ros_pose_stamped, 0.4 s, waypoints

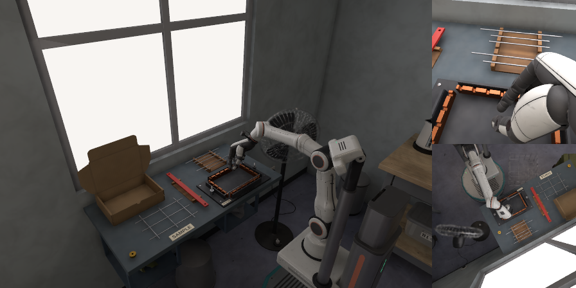R 634 82 95, -16 52 -84, 95 -14 -26, 0, tips 21 51 177, 23 82 179, 9 62 106, -14 57 94, -30 55 85. Base. Camera -381 1093 1101, 65 -56 -51, -66 -75 0
pose: {position: {x: 0.6341, y: 0.0825, z: 0.0955}, orientation: {x: -0.746, y: -0.601, z: -0.108, w: 0.264}}
gripper: {position: 0.0000}
thumb: {thumb_x: 0.0213, thumb_y: 0.0513, thumb_z: 0.1766}
index: {index_x: 0.0226, index_y: 0.0819, index_z: 0.1785}
middle: {middle_x: 0.0091, middle_y: 0.0619, middle_z: 0.1055}
ring: {ring_x: -0.0137, ring_y: 0.0572, ring_z: 0.0936}
little: {little_x: -0.0300, little_y: 0.0550, little_z: 0.0848}
base: {forward: 0.0000, left: 0.0000, turn_left: 0.000}

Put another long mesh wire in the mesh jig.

pose: {position: {x: 0.7985, y: 0.0680, z: 0.0781}, orientation: {x: -0.718, y: -0.634, z: -0.223, w: 0.179}}
thumb: {thumb_x: 0.0217, thumb_y: 0.0516, thumb_z: 0.1766}
index: {index_x: 0.0232, index_y: 0.0822, index_z: 0.1784}
middle: {middle_x: 0.0091, middle_y: 0.0620, middle_z: 0.1057}
ring: {ring_x: -0.0138, ring_y: 0.0573, ring_z: 0.0933}
little: {little_x: -0.0296, little_y: 0.0550, little_z: 0.0848}
